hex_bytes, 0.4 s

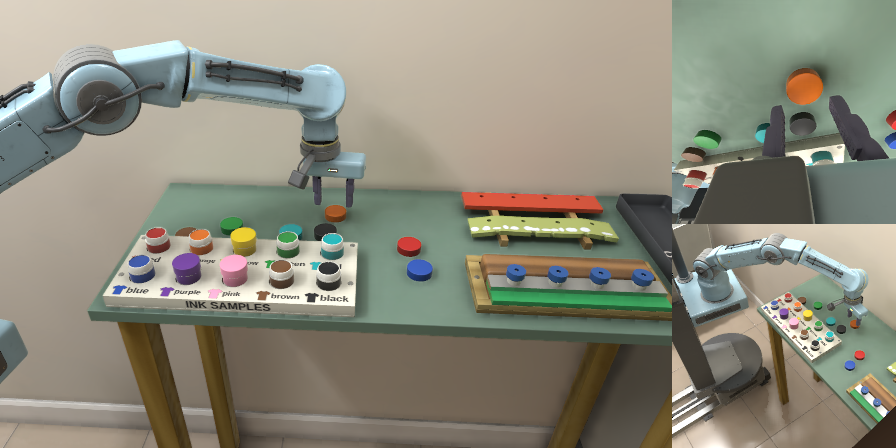R -26 492 810, 0 100 0, 99 0 -15, 45. Base. Camera 535, 0 56 83, 100 0 0

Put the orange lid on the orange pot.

83F8228278008008005E4800800800
